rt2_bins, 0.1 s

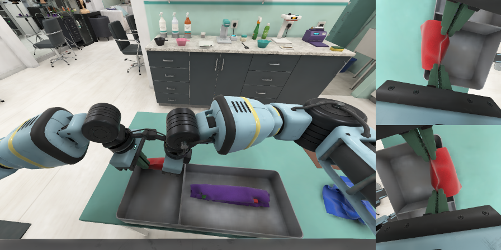R 389 56 930, 7 21 -98, 99 -11 4, 3. L 399 145 929, 2 -23 -97, -99 11 -4, 4. Base. Head 0 46. Camera 178 0 1348, 70 0 -72, 0 -100 0

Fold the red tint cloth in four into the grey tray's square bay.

0 122 129 126 128 128 128 246 122 129 126 128 128 128 245 128 128 128 128 128
